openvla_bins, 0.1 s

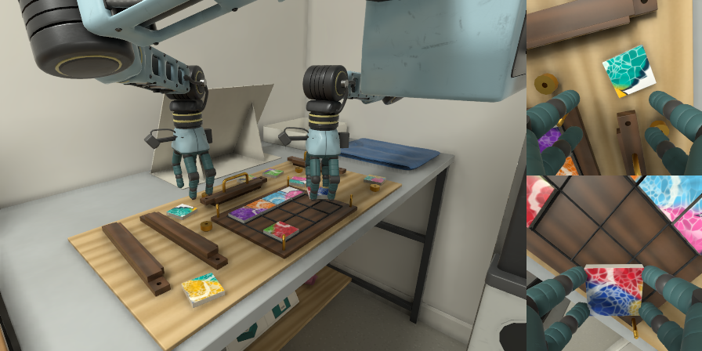R 124 28 676, 1 94 34, 1 -34 94, 44, tips 19 -30 130, 19 31 131, -19 30 131, -19 -30 131. L -154 23 695, 1 94 34, -56 -27 78, 58, tips 19 37 131, 19 -37 131, -19 -37 131, -19 37 131. Base. Camera 332, -1 -94 -34

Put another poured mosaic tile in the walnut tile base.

119 133 120 127 93 115 68 128 128 128 128 128 128 128 128 128 128 128 128 122 129 128 129 109 122 133 128 128 128 128 128 128 128 128 128 128 128 128 128 128 128
